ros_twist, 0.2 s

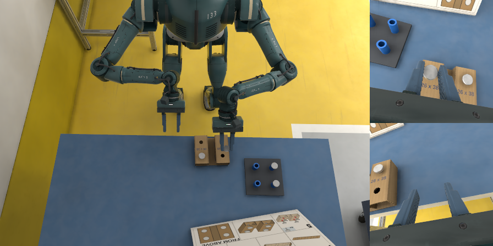R 541 -98 64, 82 0 -58, 0 -100 -1, 45. L 631 122 106, 72 4 -70, 4 -100 -1, 25. Base. Camera 956 -18 1162, -37 -2 -93, -2 100 -2

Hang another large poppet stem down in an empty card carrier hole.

right_twist: {linear: {x: 0.000, y: 0.000, z: 0.000}, angular: {x: 0.00, y: 0.00, z: 0.00}}
right_gripper: {position: 0.045}
left_twist: {linear: {x: -0.038, y: -0.035, z: -0.027}, angular: {x: -0.01, y: 0.03, z: -0.03}}
left_gripper: {position: 0.014}
cmd_vel: {linear: {x: 0.000, y: 0.000}, angular: {z: 0.00}}
